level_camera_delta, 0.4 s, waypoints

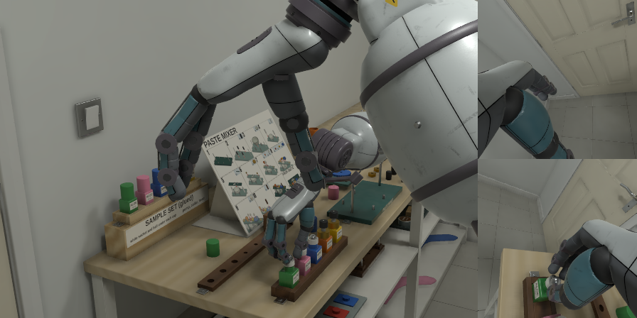R 100 629 1222, -3 100 -2, -87 -3 -48, 18, tips 21 39 153, 34 77 155, 10 78 154. L 1 215 593, 0 100 0, 100 0 -3, 119, tips 21 14 152, 30 -130 154, 6 -130 154. Base. Camera 733, -1 31 95, 100 3 0

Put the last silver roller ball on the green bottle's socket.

R497491500502499497501t500499500i500500500m499499500 L500500500 B500500500
